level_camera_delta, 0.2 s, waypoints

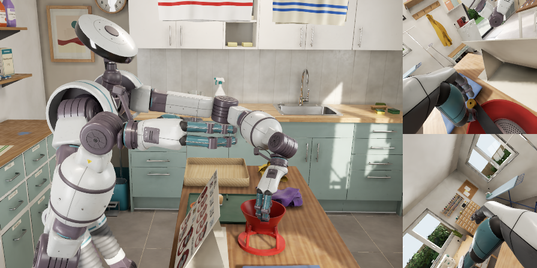R 26 219 881, 87 6 50, 50 -3 -87, 119, tips 21 -14 152, 30 130 154, 6 130 155. L 234 631 1286, -1 100 2, 40 -1 91, 31, tips 21 -32 153, 33 -83 154, 9 -83 155. Base. Camera 1612, 0 26 97, 100 -1 0

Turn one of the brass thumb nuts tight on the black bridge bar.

R500501499500500500500 L499499500498437500501t500500500i500500500m500501500 B500500500
